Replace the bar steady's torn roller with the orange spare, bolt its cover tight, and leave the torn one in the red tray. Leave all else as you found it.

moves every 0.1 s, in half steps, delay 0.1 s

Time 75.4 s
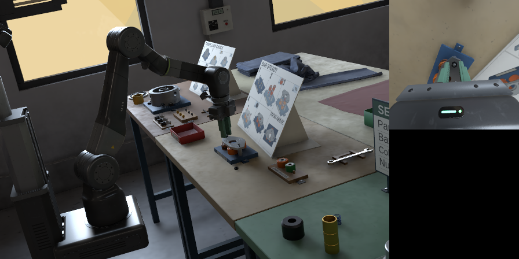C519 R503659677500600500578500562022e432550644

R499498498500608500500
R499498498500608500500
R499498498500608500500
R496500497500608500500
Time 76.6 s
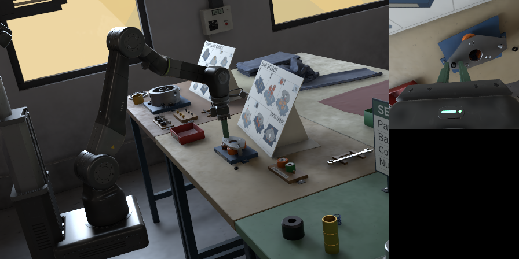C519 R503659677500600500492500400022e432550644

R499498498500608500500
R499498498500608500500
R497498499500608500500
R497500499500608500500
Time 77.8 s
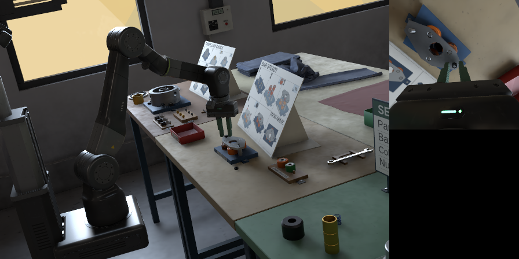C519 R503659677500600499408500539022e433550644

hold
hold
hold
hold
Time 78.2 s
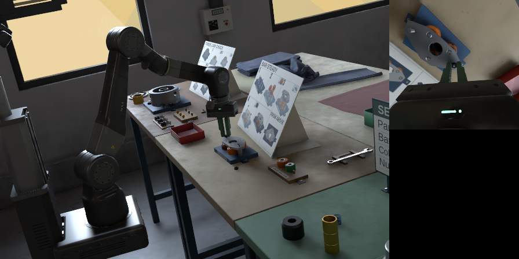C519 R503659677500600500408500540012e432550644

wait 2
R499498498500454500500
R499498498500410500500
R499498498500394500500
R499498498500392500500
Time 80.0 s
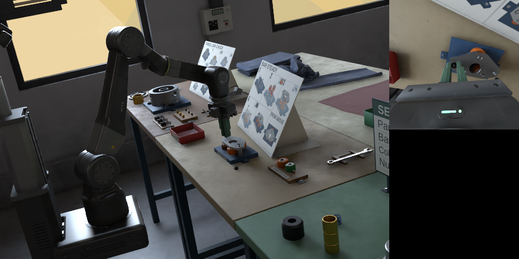C519 R504659677500600501569500428012e432550644

R497498495500392500500
R497498495497392499500
R499498494497392499500
R499498494500392500500
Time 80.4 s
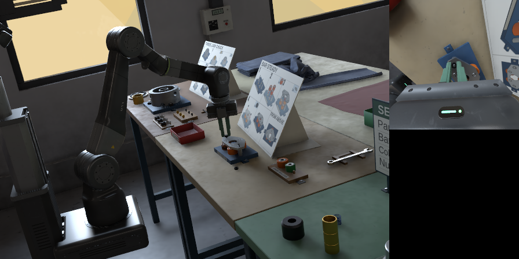C519 R503659677500600500600500510012e432550644

R499498494500392500500
R499498494499392498500
R500498496499392498500
R500498496499392498500
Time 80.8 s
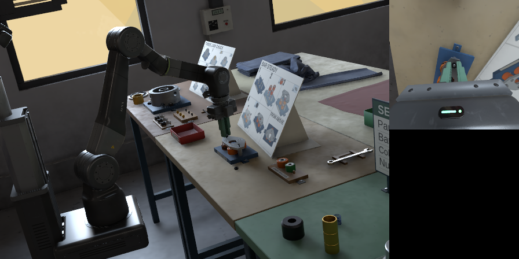C519 R503659677500600501570500572012e432550644

R500498496499392498500
R500498496499398498500
R500498496500436500500
R500498496500476500500
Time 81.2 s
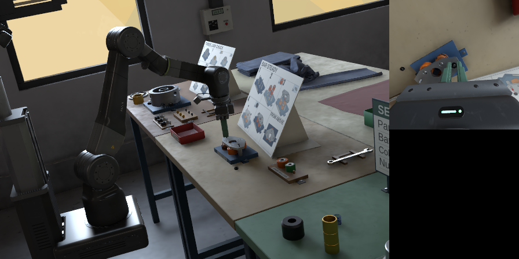C519 R503659677500600500492500600012e432550644

hold
hold
R500498496499502498510
hold
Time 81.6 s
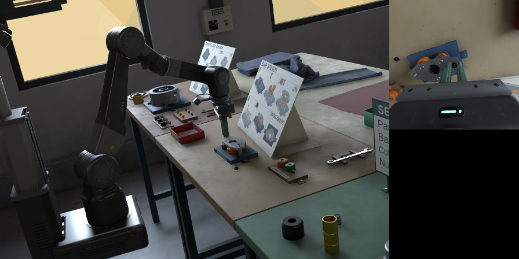C519 R503659677500600500487499599012e432550644

hold
hold
R499498498500508500500
R497498499500546500500
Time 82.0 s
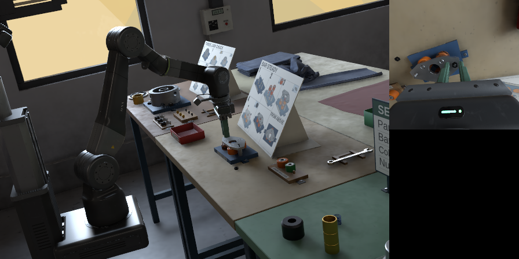C519 R503658677500600500488500599022e432550644

R499500498500586500500
R499500498500604500500
R499498498500608500500
R497498499500608500500
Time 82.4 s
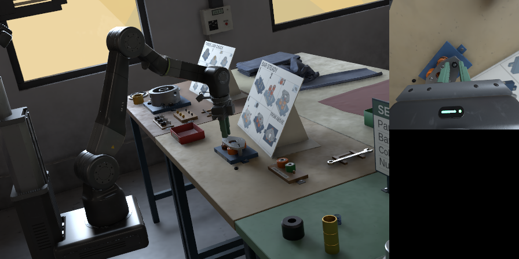C519 R504659677500600500548500588022e433550644

R497498499500608500500
R497498499500608500500
R499498498500608500500
R499498498500608500500
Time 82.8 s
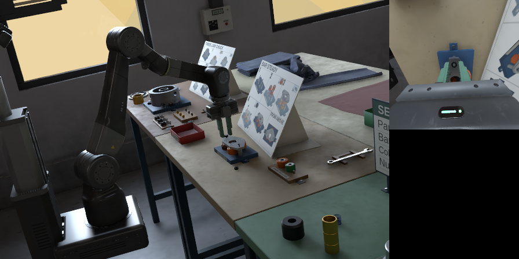C519 R503658677500600500597500526022e432550644

R499498498500608500500
R497498499500608500500
R497500499500608500500
R498500496500608500500
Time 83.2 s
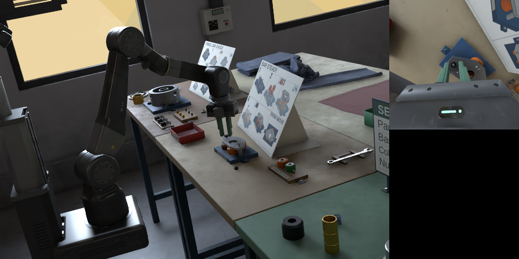C519 R503658677500600500586500448022e432550644

R498498496500608500500
R499498498500608500500
R497498499500608500500
R497498499500608500500
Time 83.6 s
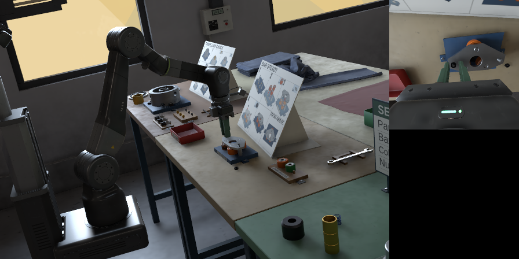C519 R503659677500600500512500401022e433550644

R497498499499608498500
R499498498499608498500
R499498498502608499500
R499498498502608499500
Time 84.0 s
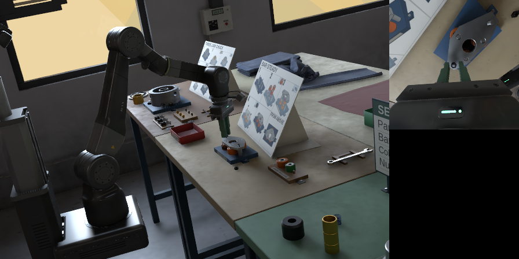C519 R503658677500600500437500422022e432550644

R497498499500608500500
R497500499500608500500
R499500498500608500500
R498498496500608500500
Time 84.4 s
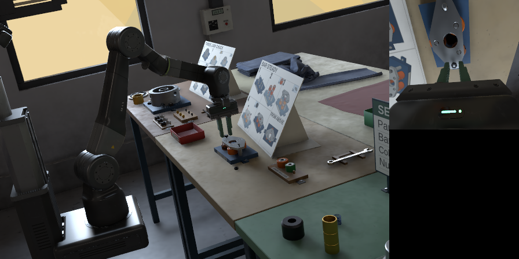C519 R503659677500600500402500482022e433550644

R499498498502602499500
R497498499502564499500
R497498499500524500500
hold
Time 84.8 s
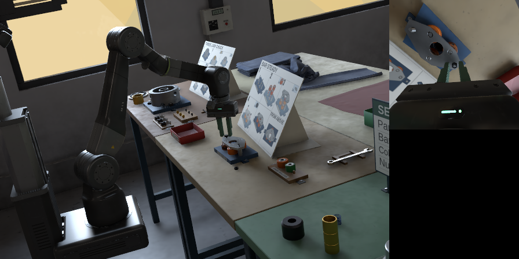C519 R503659677500600500408499539022e433550644

R499498498500498500478
hold
hold
R499498498499500498500
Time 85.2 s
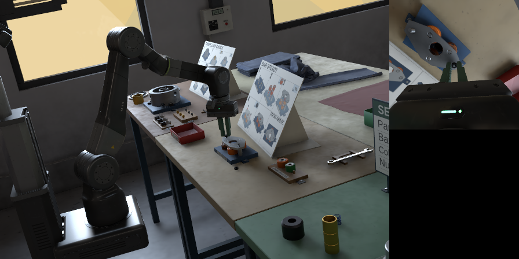C519 R503658677499600500408499539012e433550644

R499498498499494498500
R499498498500454500500
R499498498500412500500
R499498498500394500500
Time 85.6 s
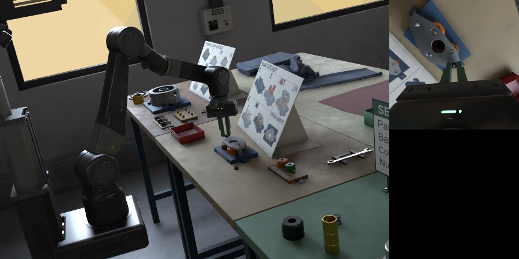C519 R503658677500600500401500517012e432550644

R499498498500390500500
R499498498500390500500
R499498498500390500500
R498498496500390500500
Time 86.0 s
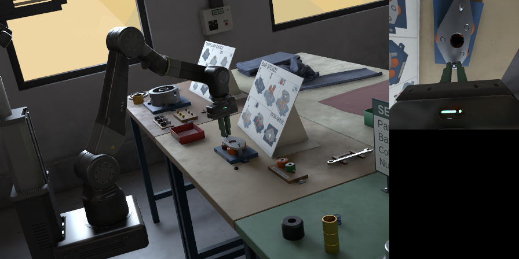C519 R504658677500600500420500440012e432550644

R498498496500390500500
R498498496500390500500
R496498497500390500500
R496498497500390500500
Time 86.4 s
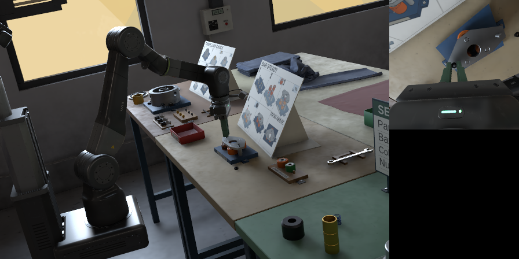C519 R504658677500600500489500401012e432550644

R498498496498390501500
R497498495498390501500
R497498495498390501500
R497498495500390500500
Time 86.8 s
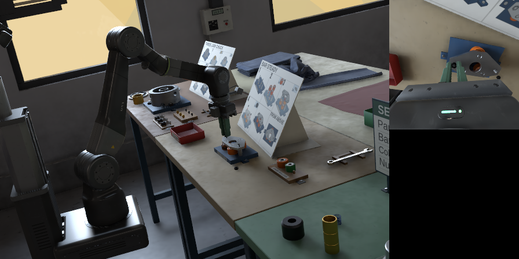C519 R504658677500600501565500424012e432550644

R497498495500388500500
R497498495499388498500
R499498494497390499500
R499498494497390499500
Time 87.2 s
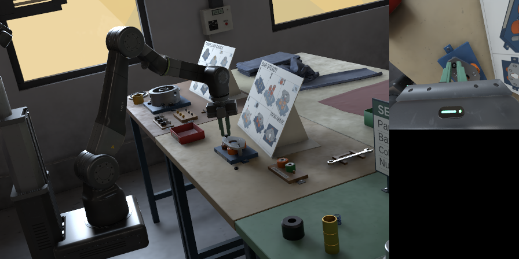C519 R503658677500600501600500497012e432550644

R499498494499390498500
R499498494500390500500
R499498494500390500500
R500498496499390498500
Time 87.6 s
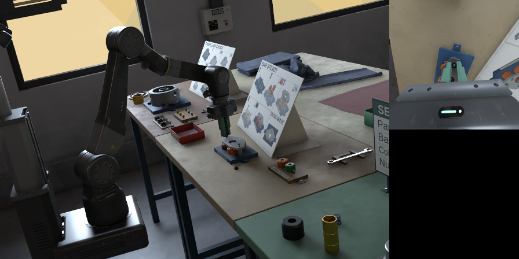C519 R503658677499600501563500578012e432550644

R500498496499398498500
R500494496499434498500
R500492496
R500492496
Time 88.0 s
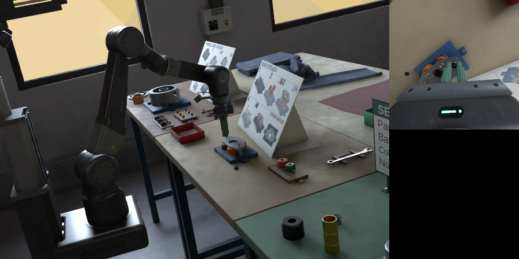C519 R503658677500600500518500598012e432550644

hold
hold
hold
R499484498500502500500
R492472502500510500500
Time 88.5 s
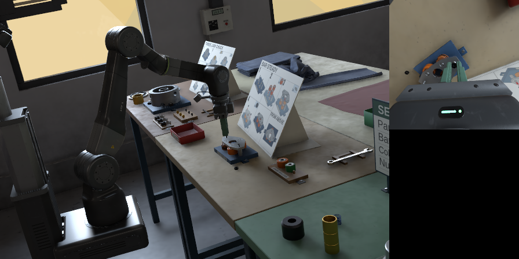C519 R503657677500600500518500598012e432550643

R470470516500538500500
R447478532500566500500
R434498542500584500500
R432520543500586500500
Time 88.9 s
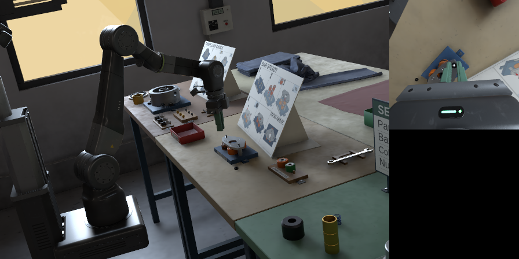C519 R498652681500600500543500590012e427547642

R447552532501566502500
R467572520501542502500
R486574507500520500500
R495560503500508500500
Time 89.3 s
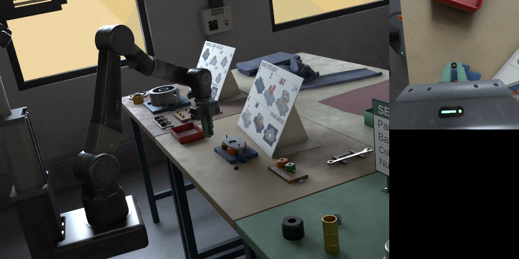C519 R486664688500600500582501558012e426549649

R497540499
R498524496502500499512
R498510496
hold
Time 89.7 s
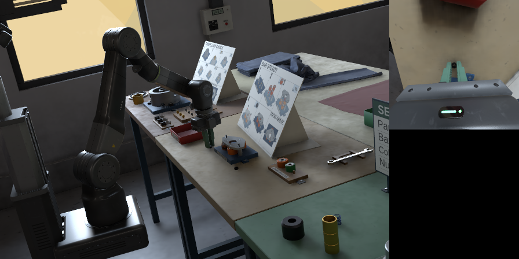C519 R486672688500600500583500556012e428551651

hold
hold
hold
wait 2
R499486498
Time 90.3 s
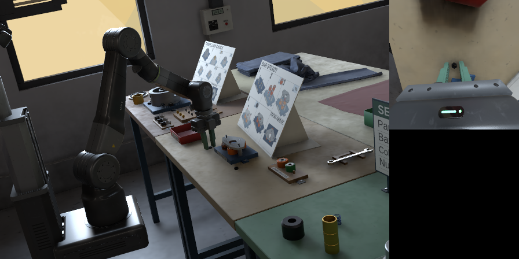C519 R486673688500600500582500557024e428551651

R499472498
R499450498
R500432496500500500540
R510418485500504500540
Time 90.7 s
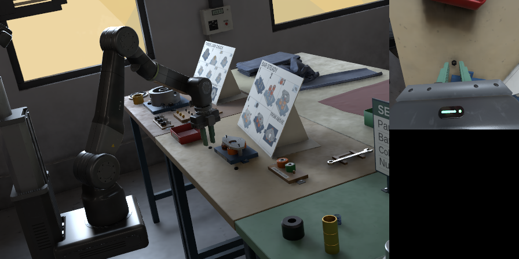C519 R486667688500600500582500557024e426549649

R524416472500508500540
R544436454500514500540
R558460438498518501536
R566484429498520501500
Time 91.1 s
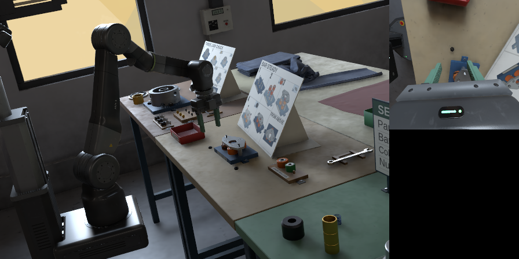C519 R493650681500600500587500550080e424546640

R566498429500522500500
R561510436500520500500
R551516446500516500500
R531520465499510498500
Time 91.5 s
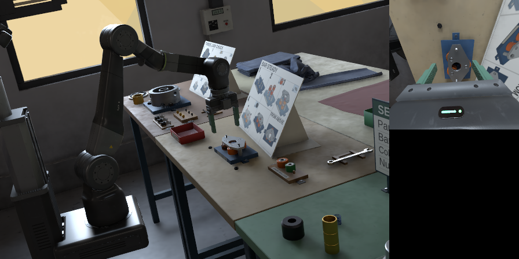C519 R507650667499600500593501537087e432548638

R513518482
R502512495499502498500
R499504498
hold
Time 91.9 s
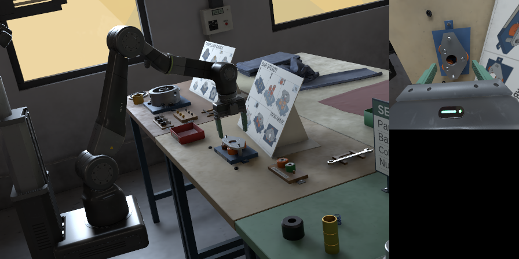C519 R510654664500600500594500533087e434549638

hold
hold
hold
R498498501
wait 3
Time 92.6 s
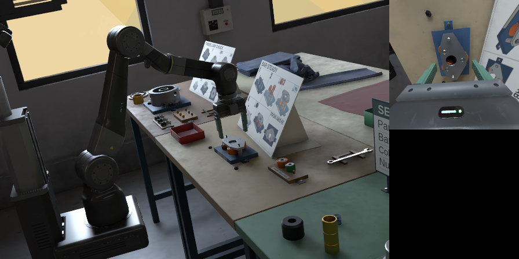C519 R510654664500600500594500533087e434549638

R499508498
R499518498
R499528498
R497530499
R497526499
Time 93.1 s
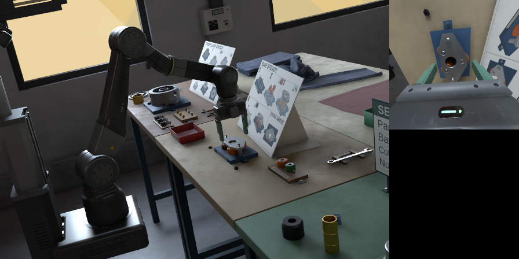C519 R510658664500600500594500533087e436550639

R497518499
R497508499
hold
hold
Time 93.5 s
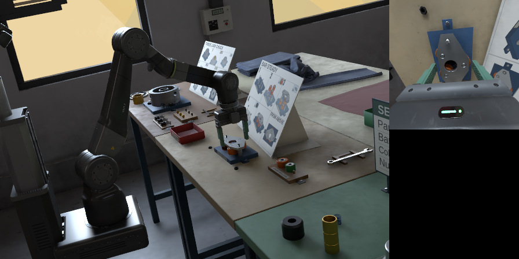C519 R510662664500600500594500533087e437551640

R499498498500500500460
R499498498500500500460
R499500498500500500460
R499500498500500500460
R499500498500500500490
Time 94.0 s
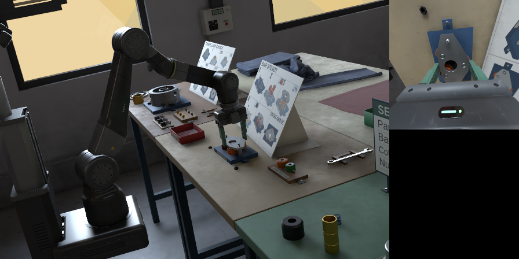C519 R510662664500600500594500533071e437551640

R499500498500500500490
R499500498500500500490
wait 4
R497490499
R497478499
R497462499
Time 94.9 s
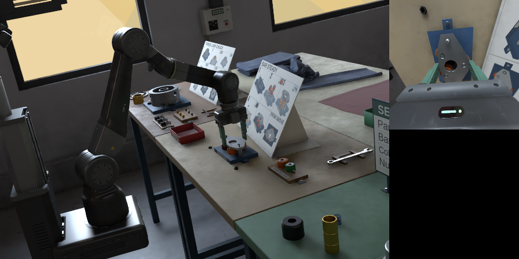C519 R510661664500600500594500533072e437551640

R491454496
R468458487
R444468480
R420480472
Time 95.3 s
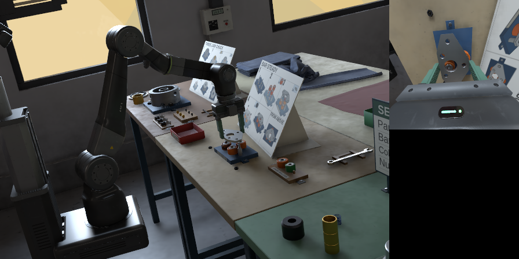C519 R506652662500600500594500533072e428546635

R407494465
R406514464
R416532470
R441556479
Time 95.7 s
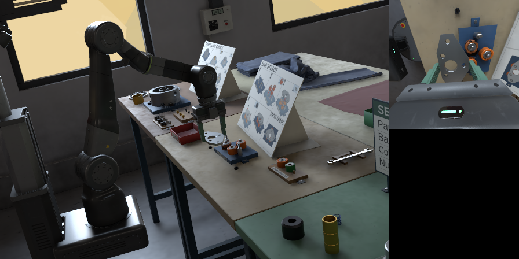C519 R489652656500600500594500533072e417542630

R467572488
R486570494
R495558498
R497540499
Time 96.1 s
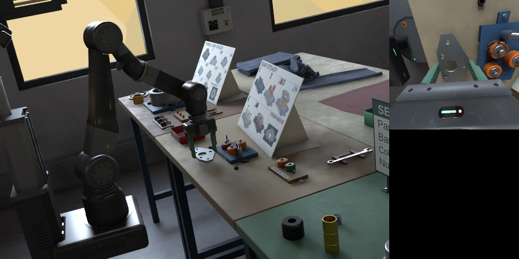C519 R481666653500600500594500533072e419542631

R500524500502500499516
hold
hold
hold
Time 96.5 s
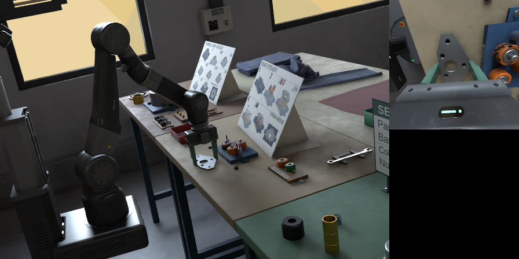C519 R481672654500600500594500533072e423544634

hold
hold
hold
hold
R499488498
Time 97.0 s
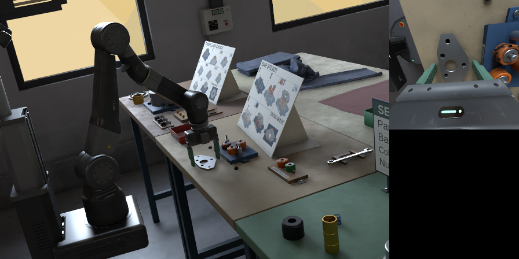C519 R481672653500600500594500533088e423544634

R499472498
R500446500500502500500
R504426503501510497460
R515418512507534492460
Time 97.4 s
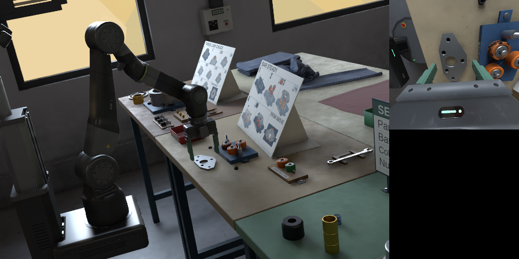C519 R481662654501600501595499530088e416541630

R532424522513560486460
R544446531520580483500
R550472535525590480500
R551490536532594483476
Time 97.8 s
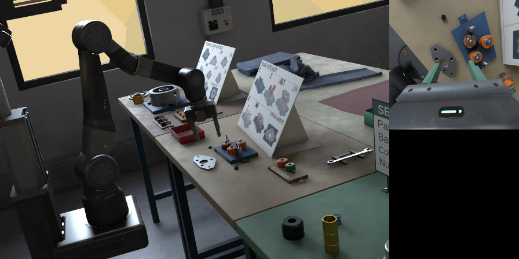C519 R488650659513599508598488484058e410540626

R550500535537592485500
R549508533539586488500
R543514529538576491500
R528520519527550495500
